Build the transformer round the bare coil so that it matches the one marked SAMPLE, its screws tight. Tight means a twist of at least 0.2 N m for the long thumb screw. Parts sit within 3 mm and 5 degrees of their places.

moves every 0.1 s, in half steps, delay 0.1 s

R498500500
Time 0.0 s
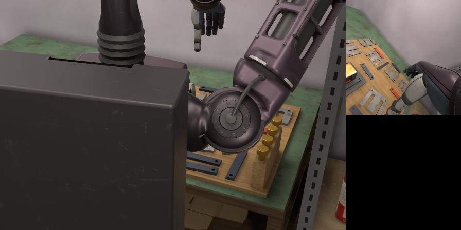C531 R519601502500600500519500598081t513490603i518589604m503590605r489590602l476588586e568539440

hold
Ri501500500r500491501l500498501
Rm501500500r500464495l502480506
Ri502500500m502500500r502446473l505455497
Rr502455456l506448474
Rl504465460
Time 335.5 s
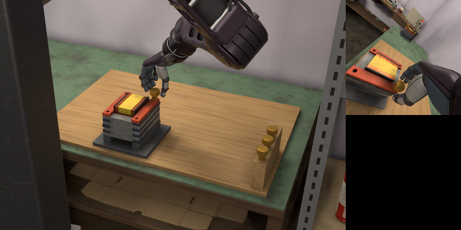C531 R493641518500600501420500560035t513514604i517563605m503562605r489564602l477565592e531578445

R500492500m500501500
R502484498
R512476493500502500500
R525472483500504500500
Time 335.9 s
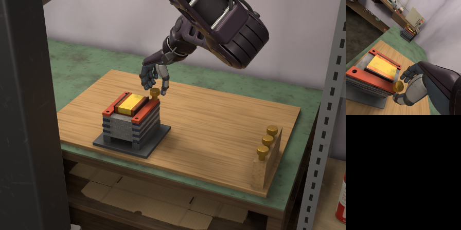C531 R493639518500600501420500560036t513514604i518563606m503564605r489564602l477565592e533576444

R548476473500506500500
R568484464500508500500
R585496457500508500500
R595506451500510500500
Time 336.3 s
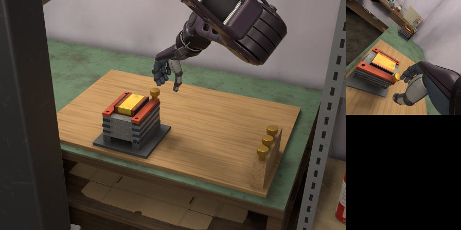C531 R503635513500600501423500563036t513514604i518563606m503564605r489564602l477565592e539572438

R599510448498512500500
R603510448498512500500
R603508448500512500500
R605506448500512500500
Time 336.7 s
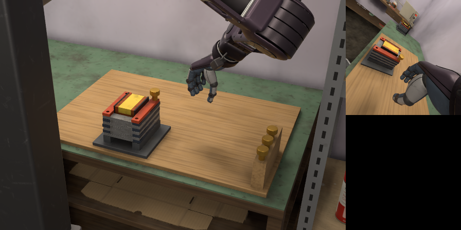C531 R527637501500600501429500570036t513514604i518563606m503564605r489564602l477565592e547563426

R605504446500512500500
R601504448500510500500
R591504453500510498500
R576504460498510498500
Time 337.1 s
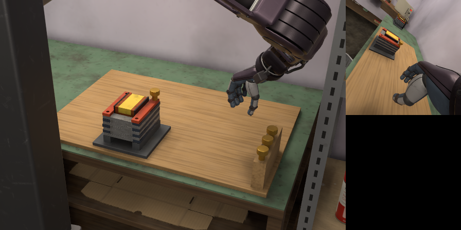C531 R547638491499600501434499575036t513514604i518563606m503564605r489564602l477565592e548560420

R554502473498506500500
R535502482500504500500
R517502491
hold
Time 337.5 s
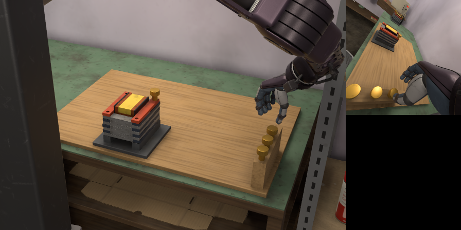C531 R561639484499600501438499579036t513514604i518563606m503564605r489564602l477565592e548560419

hold
hold
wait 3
R498506500
R498516502498500500500
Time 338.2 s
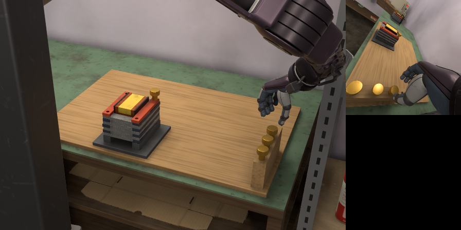C531 R561639484500600501438499579036t513514604i518563606m503564605r489564602l477565592e548560419

R496528502
R498532502
R498530500
R498520500498500498500
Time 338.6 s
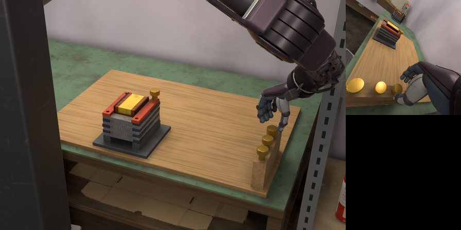C531 R561645484499600500438500579036t513514604i518563606m503564605r489564602l477565592e545565423

hold
R498502500
hold
hold
Rt500505500i500494500m500495500r500495500l500497500
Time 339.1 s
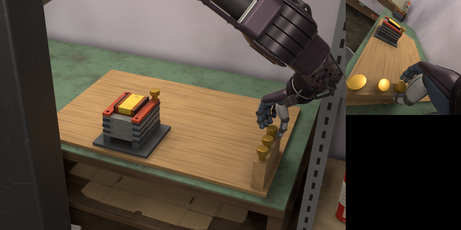C531 R561647484500600499438501579036t513514604i518563606m503564605r489564602l477565592e545566424

hold
Ri500494500r500495500
Rt500504500i500494500m500495500r500495500l500497500
Rt500504500i500494500m500495500r500495500l500497500
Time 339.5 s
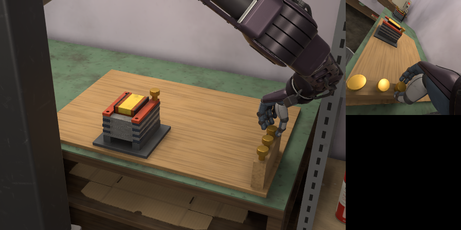C531 R561647484500600499438501579026t513519604i518556606m503558605r489558602l477562592e545566424

Ri500494500m500495500r500495500l500497500
Rt500504500m500495500r500495500l500496500
Rt500499500i500499499m500495500r500495500l500496500
Rt500503500i500496499m500500499r500494500l500489500
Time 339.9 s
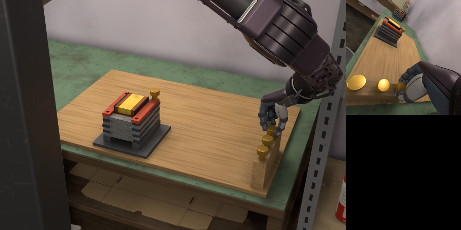C531 R561647484500600499438501579020t513521605i518553606m503554605r489552602l477559592e545566424

Rt500508498i500494498m500500499
Rt500511497
Rm500499500
Rt501509498i499494498m500497499r500499500
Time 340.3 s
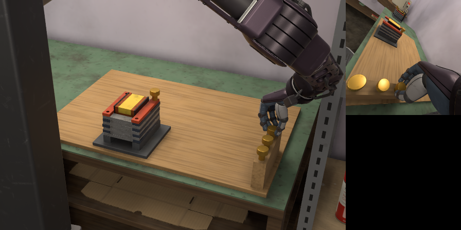C531 R561647484500600499438501579018t512523604i518552606m503555605r489547602l477549592e545566424

Rt501508498i499493498
hold
hold
R498490500
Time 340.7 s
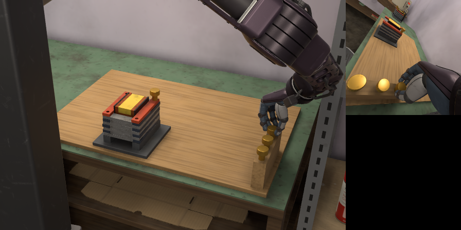C531 R561647484500600499438501579018t512522604i518552606m503554605r489547602l477548592e545566424

R498478500
R498462500t502509498m501497499
R498446500e525458479
R492432502500498500500t502511498i499492498m501496499e529446476
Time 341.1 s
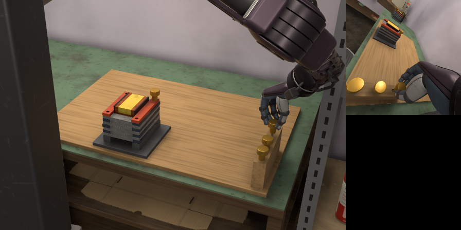C531 R561640484501600499438501579018t513522604i518552606m503554605r489547602l477548592e548560420

R486428501500496500500t501512497e527442476
R466436506500490502500e521448481
R443448509500484502500i500491497
R415462513500476502500
